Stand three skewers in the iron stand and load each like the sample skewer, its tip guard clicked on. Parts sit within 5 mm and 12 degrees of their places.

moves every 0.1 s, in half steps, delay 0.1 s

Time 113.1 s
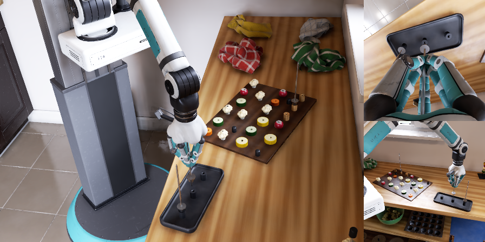C536 R490706488501600499600499494000t500490647i509497648m506504650r497504650l494497650e448581558

R497524501499500497500t502514491
R497526501t502514491i485506490
R497528501t502514492i487506492
R499524502t502514492i485506491
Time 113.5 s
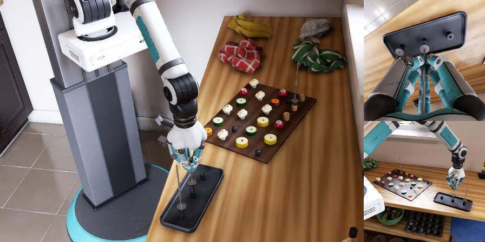C536 R490712488502600499600498494000t500490647i509497648m505504650r497504650l494497651e448584556

R499518502t502511494i490504494m491484490r506487492l517506490
Rt501504498i496501498m497495497r502496498l506502497
R497502501t500500499i500500499m500501500r500501500l499500500
Rt500499500i501500500m500501499r499501499l499500499
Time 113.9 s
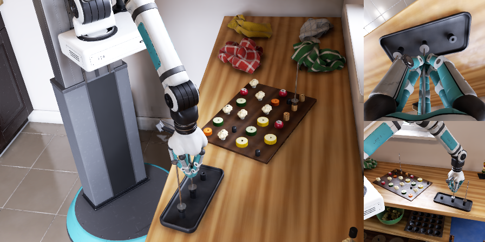C536 R490715488502600499600498494000t500490648i510496648m506505651r497505650l493497651e449585555

Rm501501497r499501497l499499497
Rt500499499i501500499m501501497r499501497l499499497
Rt500497499i503500499m503503498r498504498l496499498
Rt500493499i507499499m506508498r496508499l490497498
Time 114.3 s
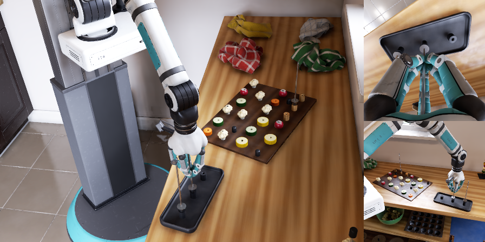C536 R490715488502600499600498494003t500488647i511496648m507506648r496506647l491496648e449586555

Ri506499499m504507499l490498498
Rt500497500l494499499
Rt500501500i501499500m500502500r498502500l498500500
hold
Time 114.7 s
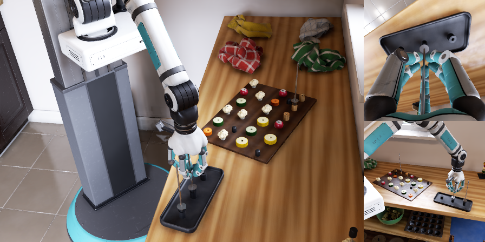C536 R490715488502600499600498494017t500482647i517495647m511513647r492513647l483494646e449586555

Ri499500500m499500500
Rl501500500
Ri499500500m499500500r499500500l502500500
R497498501i499500500
R497488501
R499472502
